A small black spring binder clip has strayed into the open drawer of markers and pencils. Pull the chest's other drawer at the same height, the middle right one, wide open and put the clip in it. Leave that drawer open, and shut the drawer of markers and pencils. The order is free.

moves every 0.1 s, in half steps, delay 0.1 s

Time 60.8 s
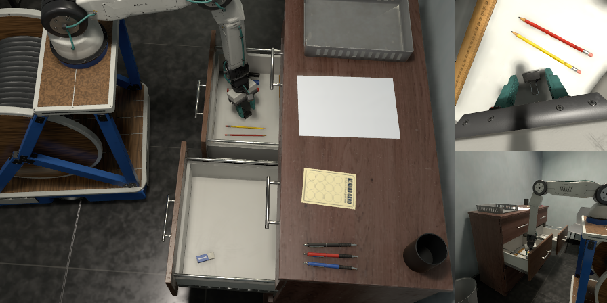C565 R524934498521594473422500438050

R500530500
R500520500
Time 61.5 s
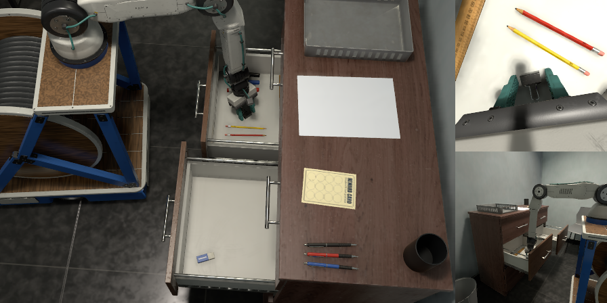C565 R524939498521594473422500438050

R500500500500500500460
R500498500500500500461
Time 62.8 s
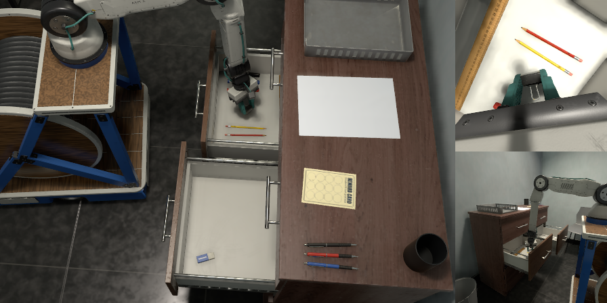C565 R524919494521594474424499435033

R495414437499488504500
R495420427499486504500
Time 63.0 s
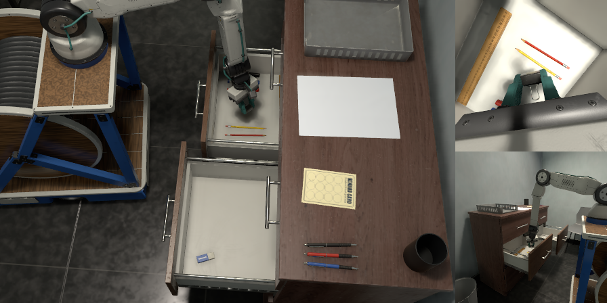C565 R523909487521595475427498431033

R494430419501486504500
R493438413501484504500
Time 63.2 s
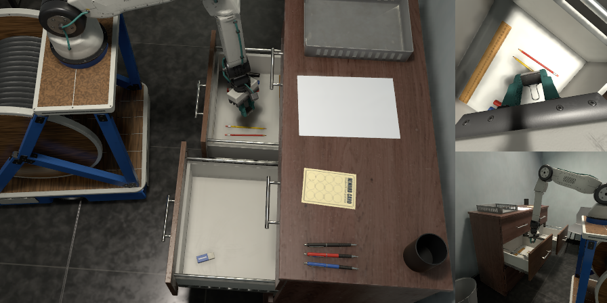C565 R523903480521595476430497428033

R493446406499484504500
R492452403501484504500
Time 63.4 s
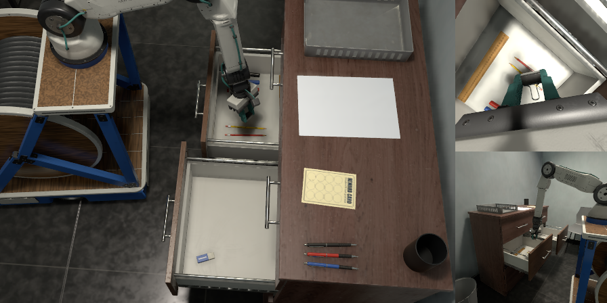C565 R522895468520595478436496423033

R493462398501482504500
R491472397501482502500
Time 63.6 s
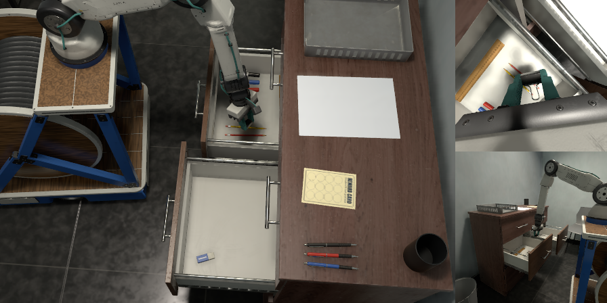C565 R521891457521596480442496419033

R492480394500482500500
R492490394502482499500
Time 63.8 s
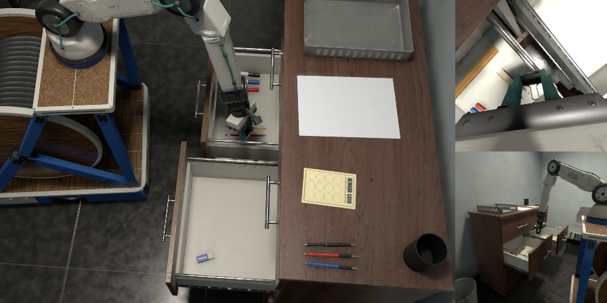C565 R520889448521596482446496416033

R492500394502482499500
R490510395502480499500
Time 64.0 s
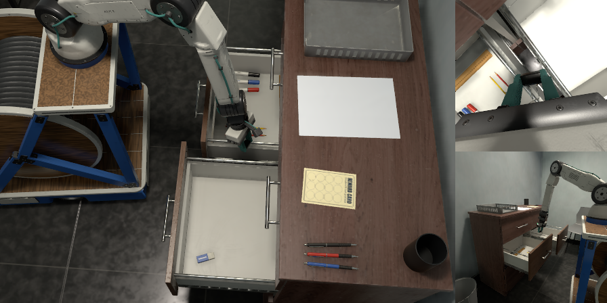C565 R519888433523596485454497411033

R491518407500482500500
R494524419499484498500
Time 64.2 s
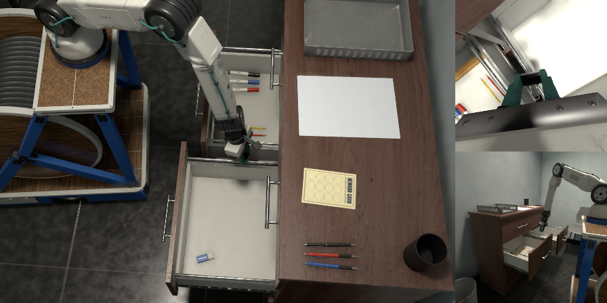C565 R518890423525596487460498408033

R494534425501484496500
R493550421501482496500
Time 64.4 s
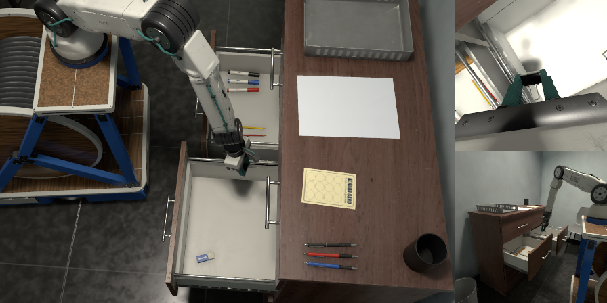C565 R517894415526596489466499406033

R494566423500480494500
R494580431500480494500
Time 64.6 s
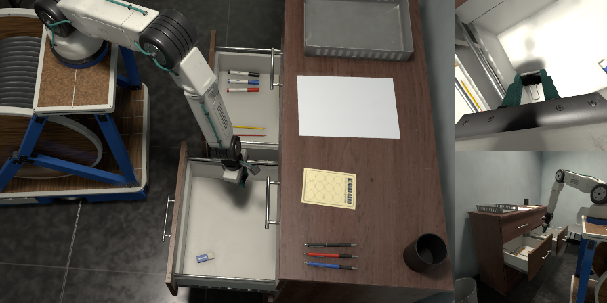C565 R516901406528596492473500404033

R496588439499482496500
R497594451499484496500
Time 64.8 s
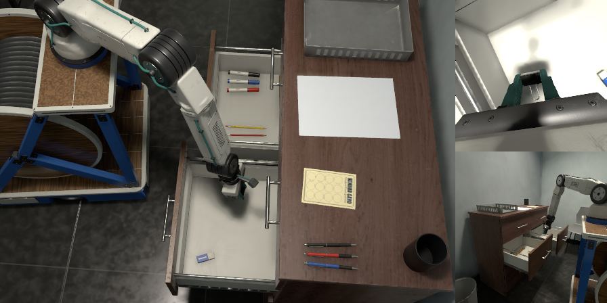C565 R516911399530595494480500402033

R498598461499488496500
R499594473499492496500
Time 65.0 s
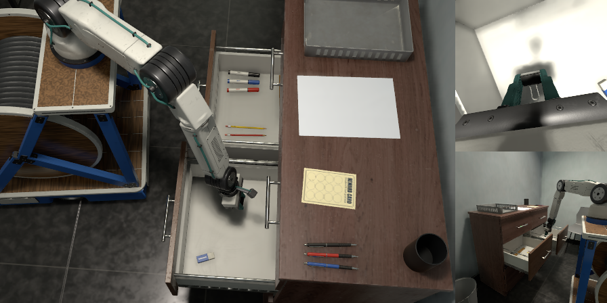C565 R515922395532595496485500401033

R500582485499494496500
R500562494
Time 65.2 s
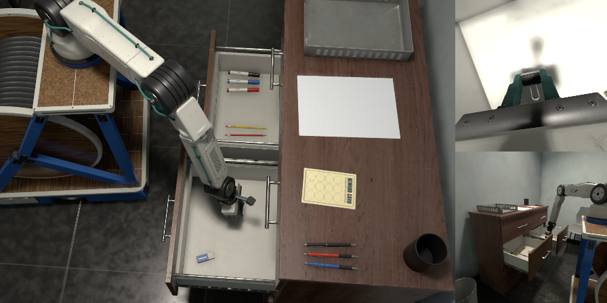C565 R515931393533594496487500401033

R499544498
R500530500
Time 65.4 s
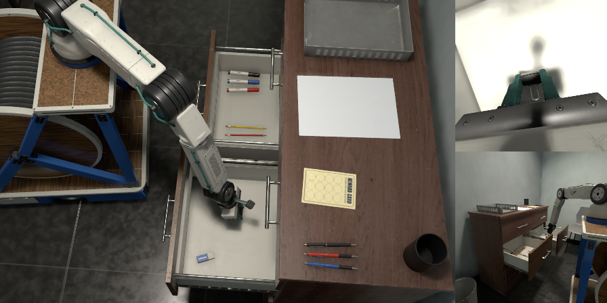C565 R515937393534594496488500401033

R502520499
R500510500
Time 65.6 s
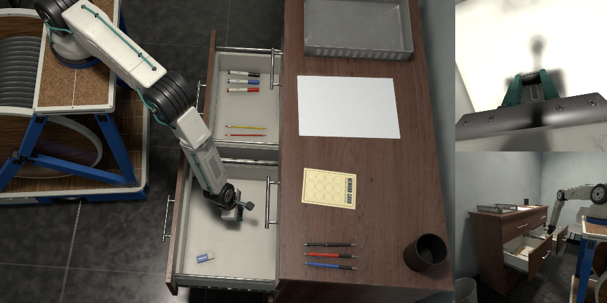C565 R515939393534594496488500401033

hold
R500500500500498500500
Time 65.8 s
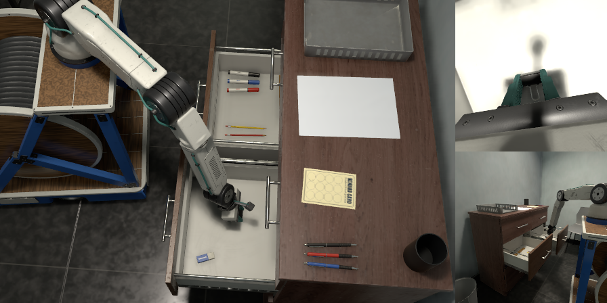C565 R515939393534594496488500401033

hold
hold
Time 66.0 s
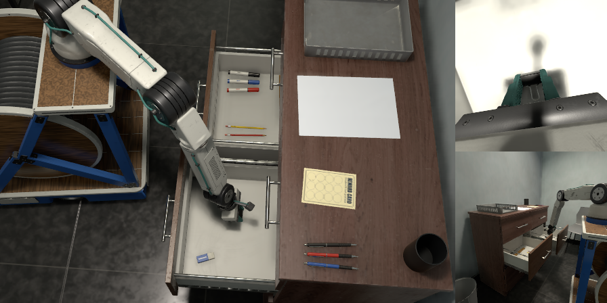C565 R515939393534594496488500401033

R499500502500500500517
hold
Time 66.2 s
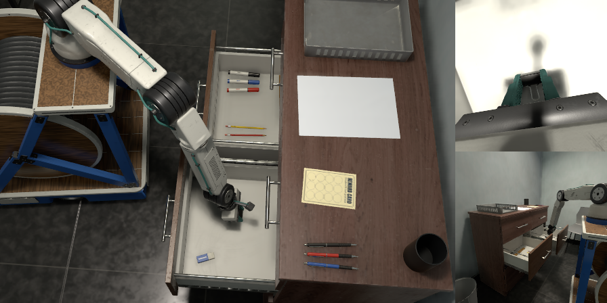C565 R515939393534594496488500401033

R500500500
hold
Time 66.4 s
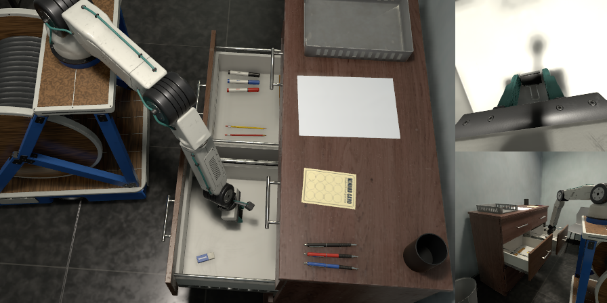C565 R515939393534594496489500401050

R500492500
R500472500
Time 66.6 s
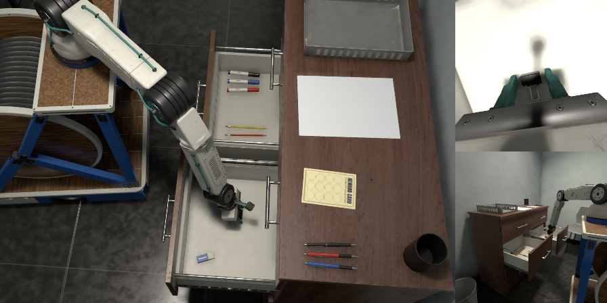C565 R515939393534594496488500401050

R499446502501498502500
R492422508499494504500
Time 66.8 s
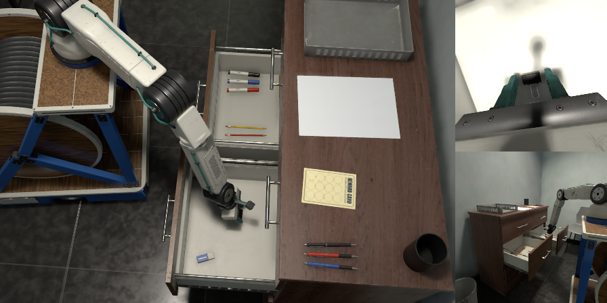C565 R515933393533594496489500401050

R484408517497490505500
R476404525498486507500
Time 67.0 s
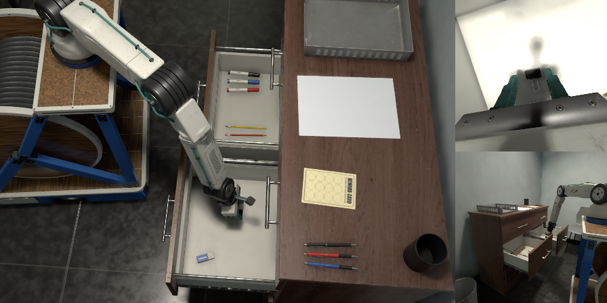C565 R513923395532595496493499400050

R468408534498482509500
R461412540498480509500
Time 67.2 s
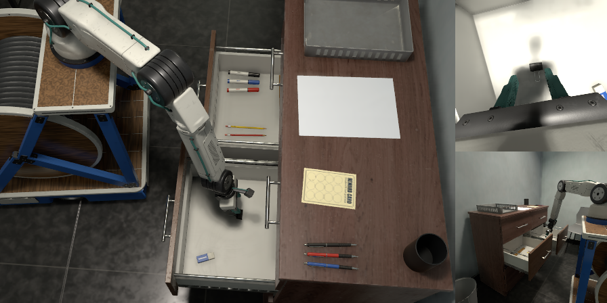C565 R511915397530595497497498400050

R454418546497478511500
R452424550495476512500
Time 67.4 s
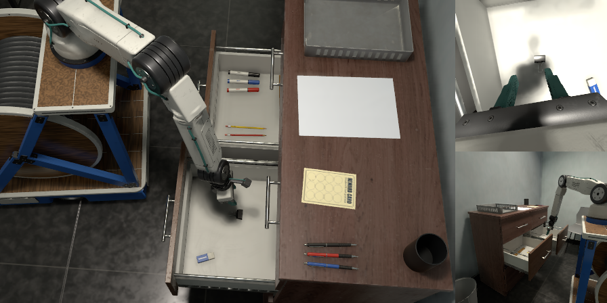C565 R505904403526597498507496400050

R449428557495474512460
R444434561497474511460
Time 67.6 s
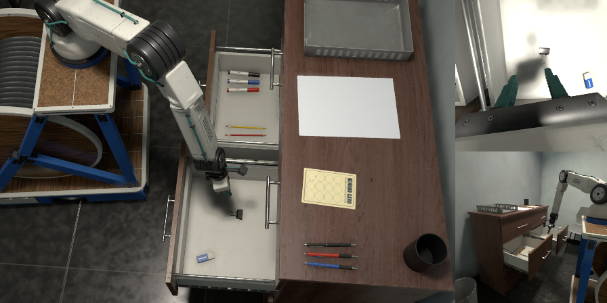C565 R500896409522597499517495402050

R441440564497472513460
R440446568495472514500
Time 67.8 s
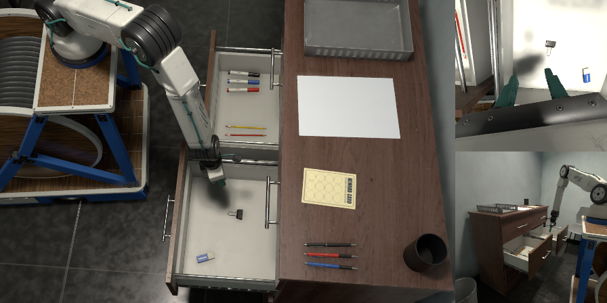C565 R494889415518598499527494404041

R441452572493470512460
R440460576493470512500
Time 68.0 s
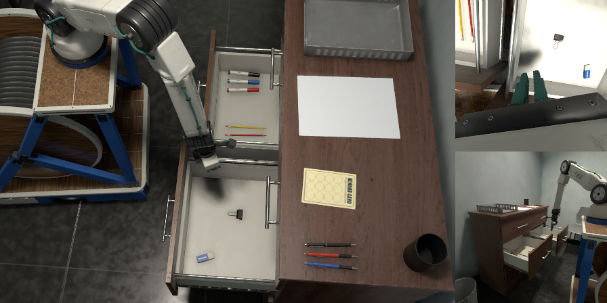C565 R488883423514599498538493408010

R439470581495470512500
R440480583494468510500
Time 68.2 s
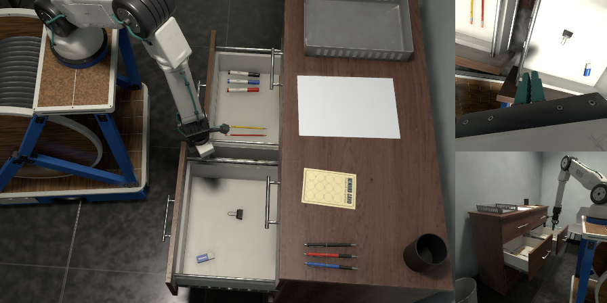C565 R481879432510599497549493413000

R444492586492466508500
R449506588492466508500
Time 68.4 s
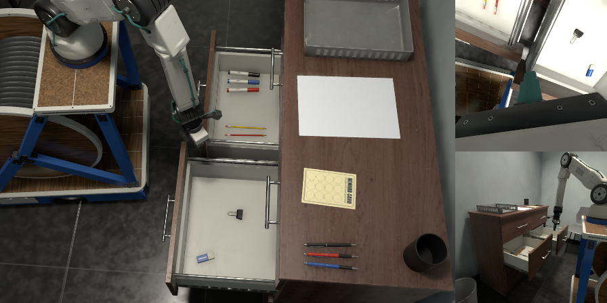C565 R475878441507600495560492420000

R454520589493468506500
R462532589492468502500
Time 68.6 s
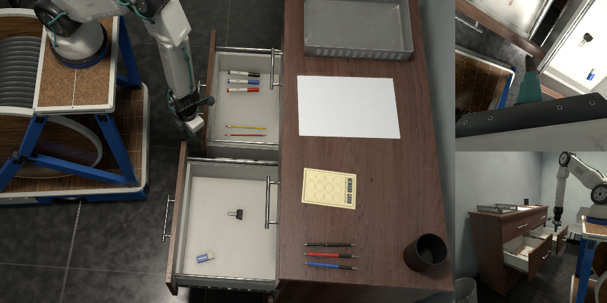C565 R470880451505600493569491428000

R472542588494466500500
R484548585493466498500
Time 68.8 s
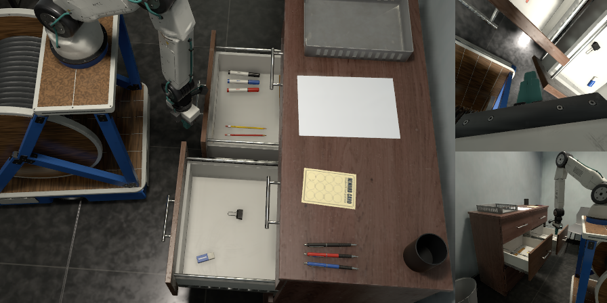C565 R467885461506599491578489438000

R493550581492468494500
R500548577492470488500
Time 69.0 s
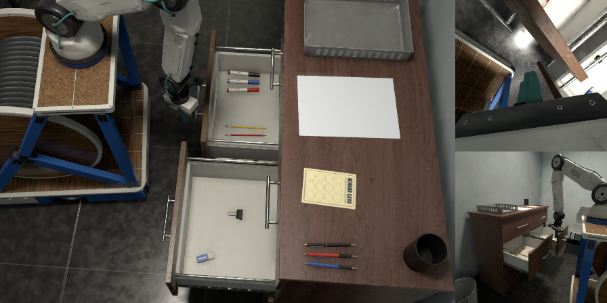C565 R466890470510599489585486449000

R507544573495470483500
R513536569495472481500
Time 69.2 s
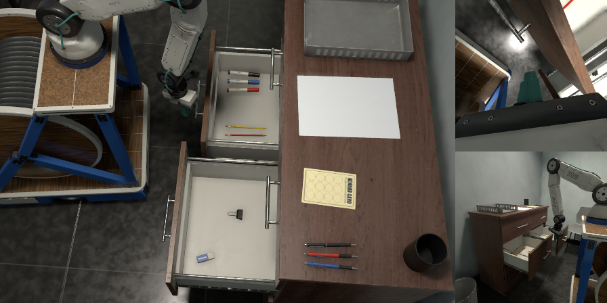C565 R466895478517598488589479459000

R517530562495474481500
R522524556496476478500
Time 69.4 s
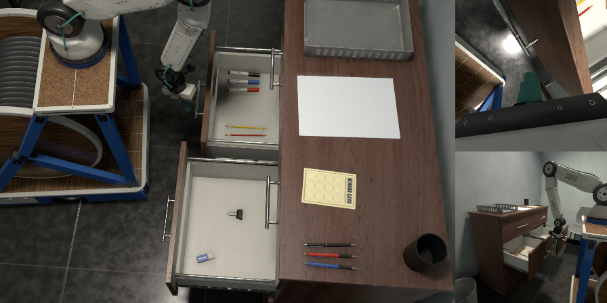C565 R468899485525596488591472469000

R527518553497478474500
R530514550497480474500
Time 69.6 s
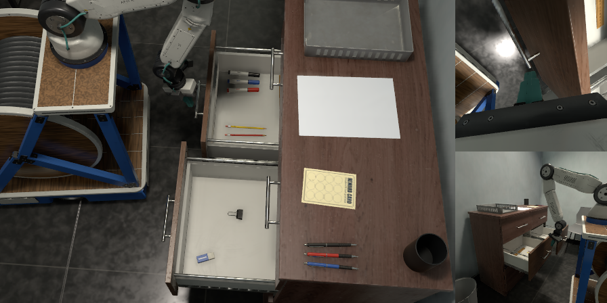C565 R471901491535593489590463477000

R532510547497480474500
R533508547497480474500
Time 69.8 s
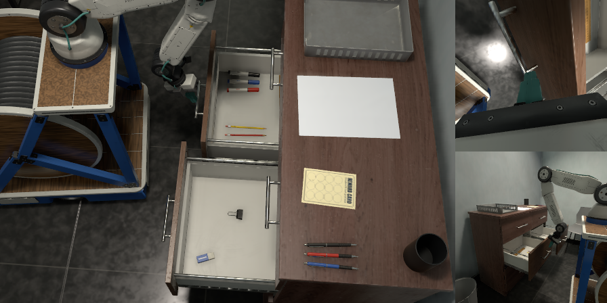C565 R475902496545589491588454484000

R532506543498482476500
R525502532499488480500
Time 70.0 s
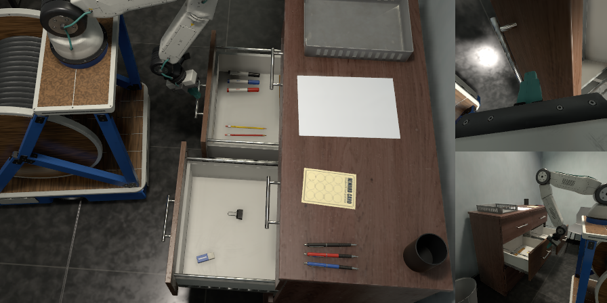C565 R478903501553584493584446491000

R516500521501492487500
R508500508500496494500
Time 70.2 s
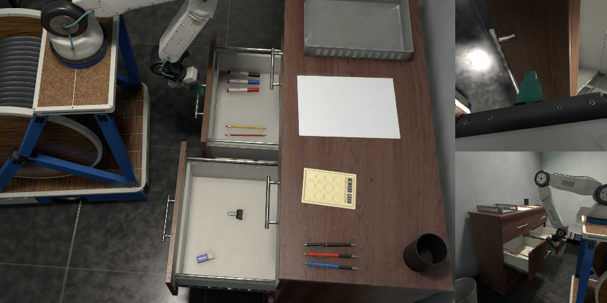C565 R480903503558581495581442493000

hold
hold
